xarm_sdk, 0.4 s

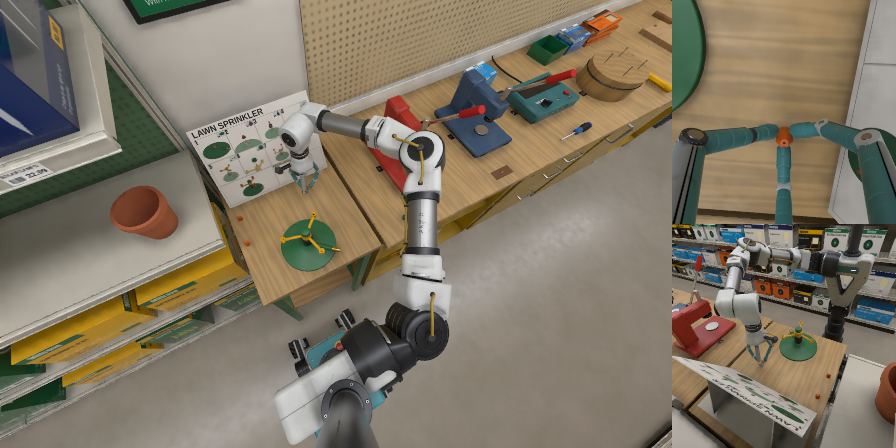R 634 -204 43, 0 0 -100, 90 -44 0, 13, tips 0 -12 198, 11 6 198, -11 6 198. Camera 95 -37 907, 37 -20 -91, -48 -88 0
arm.set_servo_cartesian([633.6, -203.7, 43.5, -179.8, 0.1, 64.0])
arm.set_gripper_position(61)
arm.move_thumb(0.0, -12.3, 198.0)
arm.move_index(11.0, 6.3, 198.2)
arm.move_middle(-11.4, 6.3, 198.0)

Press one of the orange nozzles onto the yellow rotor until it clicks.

arm.set_servo_cartesian([591.8, -193.2, 113.2, -179.8, 0.1, 64.0])
arm.set_gripper_position(0)
arm.move_thumb(0.0, -4.5, 195.2)
arm.move_index(-0.6, -0.6, 193.4)
arm.move_middle(-0.4, 1.3, 194.0)
